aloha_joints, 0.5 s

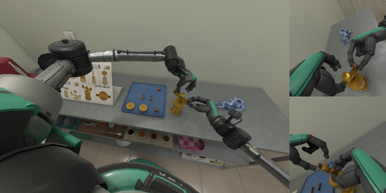R joints 21 55 -50 116 -15 -14 144, 477 -58 148, 24 92 -30, 97 -25 1, 11, tips 15 33 125, 24 58 125, 7 59 125, -10 43 55, -22 42 51. L joints 90 35 -92 99 74 -50 20, 508 -9 189, 0 -1 -100, -65 76 -1, 38, tips 15 -20 124, 24 -73 125, 7 -73 125, -10 -41 65, -22 -39 60. Torso joints 306. Base. Head 23 46. Camera 102 31 559, 59 27 -76, 39 -92 -3
[1.564, 0.610, -1.610, 1.735, 1.295, -0.875, 0.342, 0.40, 0.015, -0.020, 0.124, 0.024, -0.073, 0.125, 0.007, -0.073, 0.125, -0.010, -0.041, 0.065, -0.022, -0.039, 0.060, 0.364, 0.961, -0.877, 2.025, -0.265, -0.242, 2.509, 0.11, 0.015, 0.033, 0.125, 0.024, 0.058, 0.125, 0.007, 0.059, 0.125, -0.010, 0.043, 0.055, -0.022, 0.042, 0.051, 0.306, 0.000, 0.000, 0.000, 0.401, 0.800]

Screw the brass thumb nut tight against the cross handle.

[1.578, 0.545, -1.645, 1.819, 0.949, -1.109, 1.044, 0.33, 0.015, -0.025, 0.124, 0.023, -0.071, 0.125, 0.006, -0.070, 0.125, -0.010, -0.040, 0.066, -0.021, -0.039, 0.059, 0.358, 0.957, -0.873, 2.020, -0.270, -0.236, 2.510, 0.00, 0.015, 0.047, 0.120, 0.023, 0.053, 0.123, 0.006, 0.051, 0.122, -0.011, 0.044, 0.055, -0.022, 0.042, 0.050, 0.308, 0.000, 0.000, 0.000, 0.401, 0.800]
